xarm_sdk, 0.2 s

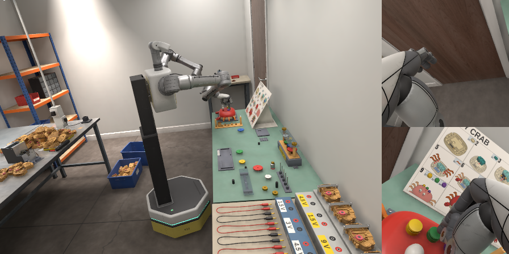R 615 113 106, 23 -3 -97, 91 -35 23, 0, tips 23 48 87, 19 52 134, 6 47 80, -11 43 71. L 558 439 171, 0 0 -100, -98 -18 0, 104, tips 6 38 115, 25 -142 112, 7 -143 113, -11 -143 109. Base. Camera -164 -1786 807, 20 90 -38, 95 -27 -15
right.set_servo_cartesian([615.0, 113.0, 105.6, 166.8, -3.1, 69.6])
right.set_gripper_position(0)
right.move_thumb(22.5, 47.9, 86.8)
right.move_index(18.6, 51.6, 134.5)
right.move_middle(6.3, 47.1, 80.1)
right.move_ring(-10.7, 43.4, 71.3)
left.set_servo_cartesian([558.5, 438.6, 171.2, 179.9, -0.1, -79.9])
left.set_gripper_position(850)
left.move_thumb(5.8, 38.4, 115.2)
left.move_index(25.2, -142.4, 112.1)
left.move_middle(6.8, -142.9, 112.7)
left.move_ring(-11.5, -143.1, 108.5)
base.move(0.0, 0.0, 0.0)

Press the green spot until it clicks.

right.set_servo_cartesian([599.9, 92.8, 112.4, 166.8, -3.0, 69.6])
right.move_thumb(22.8, 47.9, 86.8)
right.move_index(17.8, 51.6, 134.5)
right.move_middle(6.3, 47.1, 80.0)
right.move_ring(-11.0, 43.0, 71.1)
left.set_servo_cartesian([556.8, 437.8, 173.0, 179.9, -0.1, -79.9])
left.move_thumb(6.2, 39.5, 113.9)
left.move_index(25.2, -142.5, 112.0)
left.move_middle(6.7, -143.0, 112.7)
left.move_ring(-11.5, -143.0, 108.8)
base.move(-0.1, -0.1, 0.0)
